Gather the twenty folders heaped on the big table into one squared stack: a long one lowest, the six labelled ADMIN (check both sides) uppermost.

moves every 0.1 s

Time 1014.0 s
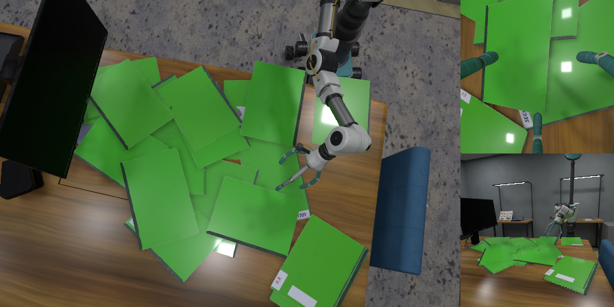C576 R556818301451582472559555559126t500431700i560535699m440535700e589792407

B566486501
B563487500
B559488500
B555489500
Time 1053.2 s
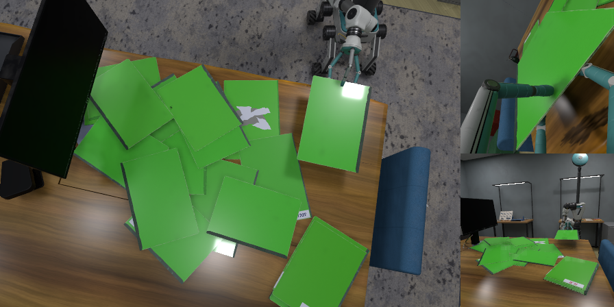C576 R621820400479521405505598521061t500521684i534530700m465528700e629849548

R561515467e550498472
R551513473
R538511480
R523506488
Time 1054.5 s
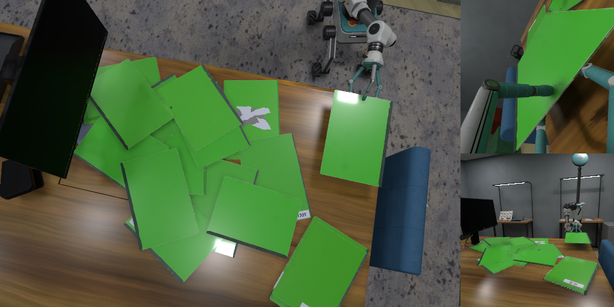C576 R641826388479521404505598520061t500521684i534530700m465528700e646848539

R500538502501500501500e503504510
R501542502501499502500e505504511
R501537501501499501500
R501529501t500512494
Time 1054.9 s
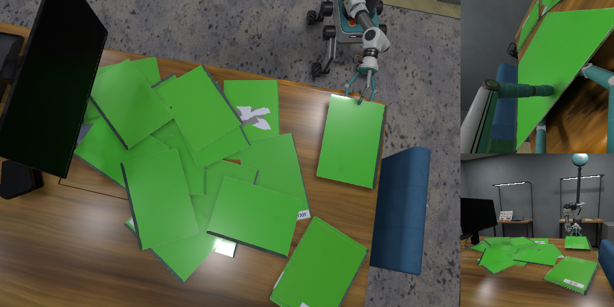C576 R641839388479522405503597522061t500521684i534530700m465529700e648850543

R501518501500500500500t500513493
Rt500514492
Rt500517488
Rt500517487
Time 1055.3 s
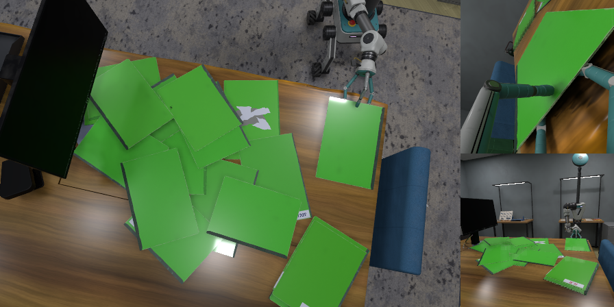C576 R641844388479523405503597523063t500522685i534530700m465529700e649850544

Rt500517487
hold
Rt500481510i504502500m496502500
Ri505503500m495502500
Rt500480510i507503500m493504500
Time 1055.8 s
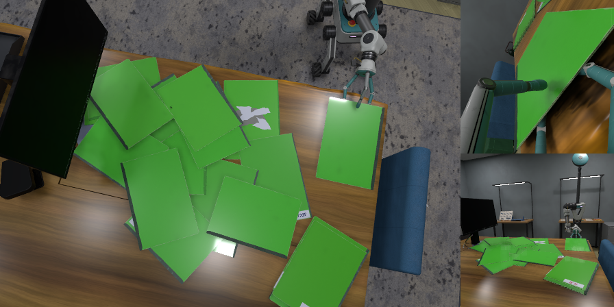C576 R641843388479523405503597522058t500506693i537533700m462531700e649850544

R501501501500500500500t500491505i504502500m498502500
Rt500502500i499499500m501499500
Rt500506498i494496500m503498500
Rt500507497i491494500m503498500
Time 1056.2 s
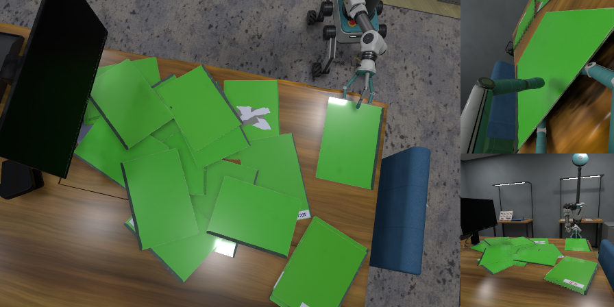C576 R641844388479523405503597523058t500507694i537532700m462532700e649850545

Ri492495500
Ri494496500
Ri499499500
Ri504501500
Ri510504500
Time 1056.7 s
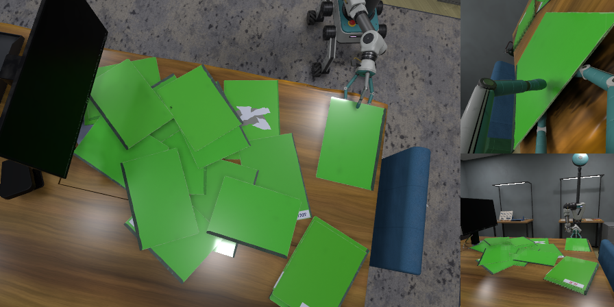C576 R641844388479523405503597523054t500509693i532530700m463531700e649850545

Ri513505500
Ri512505499
Ri503501500
R499499500504501499500t500462507i485482500m513485499
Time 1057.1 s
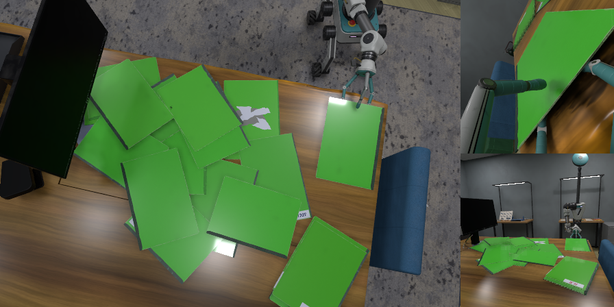C576 R641844388479523405503597523064t500509693i545535700m463532700e649850545

R499497498512501497500t500457507i488484500m509486499
R499495499519501495500t500461505i497491499m503489499
R502495502522500494500t500473501i509503500m488498500
R504495508520499495500t500479500i513506500m482503500
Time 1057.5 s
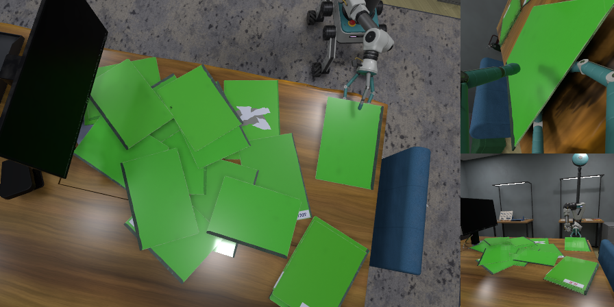C576 R640844388479539410508592538067t500461700i537522700m467519699e645848537

R506495515515499496500i509505500m482504500
R507492521512499497500m487505499e504496490
R507485524511500497500m492504500e504496490
R507471525511500497500m497503500e493491481
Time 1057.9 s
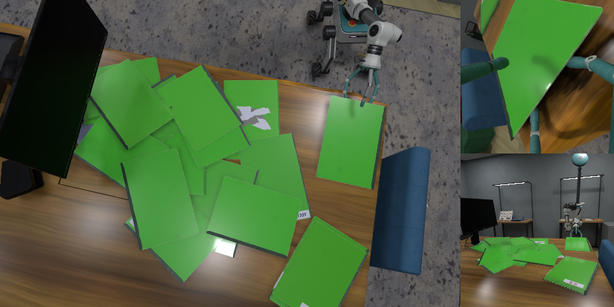C576 R642842394482554418511584553096t500447700i546527700m449525699e645846534

R506455525511500498500m500502500e490486470
R506444527510500498500m504501500
R507442530507500499500m505500500
R508449531m505500500
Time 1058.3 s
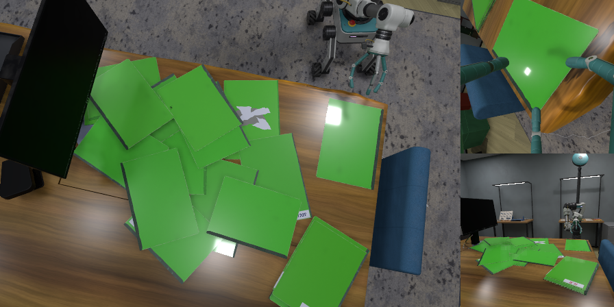C576 R644826403484563424513578561096t500447700i546527700m451527699e643842525

R506460527e508490483
R504473520
R503485511
hold
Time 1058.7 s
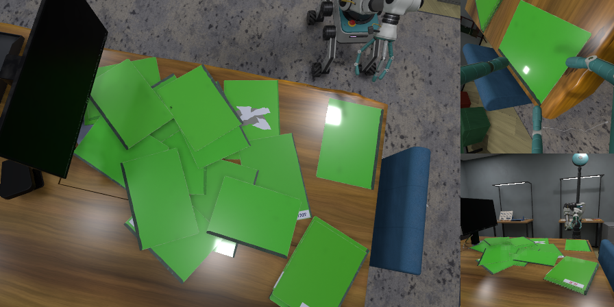C576 R646815411484564425513577563094t500447700i546527700m453527699e645840521

hold
hold
hold
B501497500
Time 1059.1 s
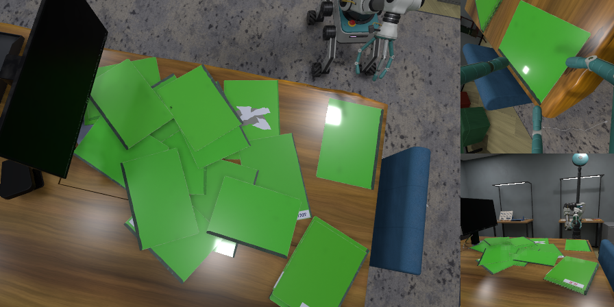C576 R646815411483564425513577563094t500447700i546527700m453527699e646840521

B504491500
B508483500
B511476500
B513469500
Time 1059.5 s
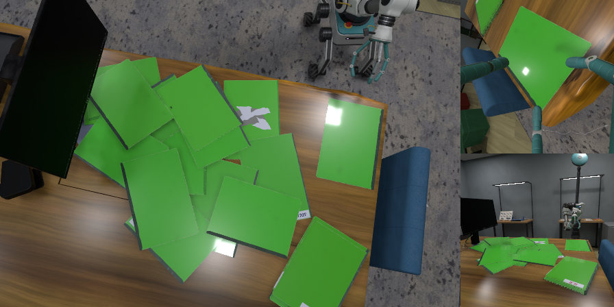C576 R639814407483564425513577563094t500447700i546527700m453527699e639840518

B516463500
B519457500
B521452501
B523448501
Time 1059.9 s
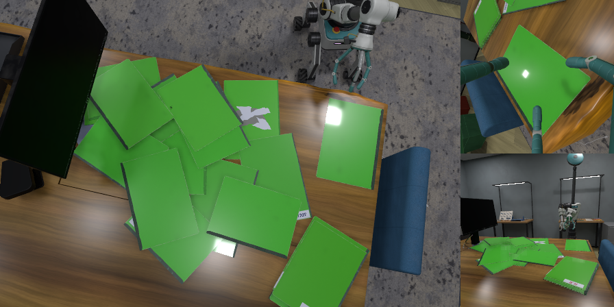C576 R619815398483564425513577563094t500447700i546527700m453527699e621840509

B525445500
R500501501 B527441500
B527439500
B528437500
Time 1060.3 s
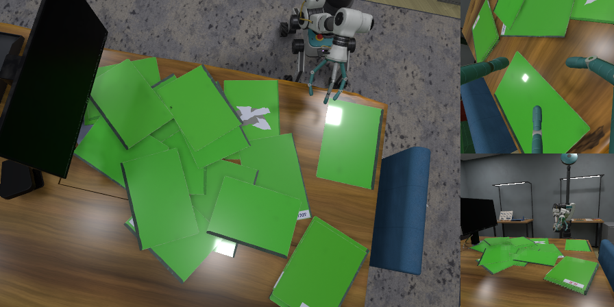C576 R593815385484564425513577563094t500447700i546527700m453527699e595840497

B528436500
B529436500
B528437500
B527438501
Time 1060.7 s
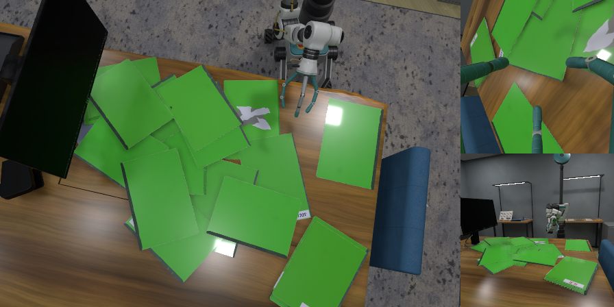C576 R565815372484564425513577563094t500447700i546527700m453527699e567840483

B526440501
B525444500
B523448500
B521453500
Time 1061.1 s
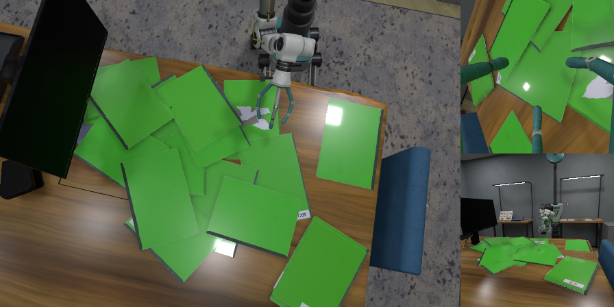C576 R541815360484564425513577563094t500447700i546527700m453527699e543840471

B519458500
B516463500
B514469500
B511476500
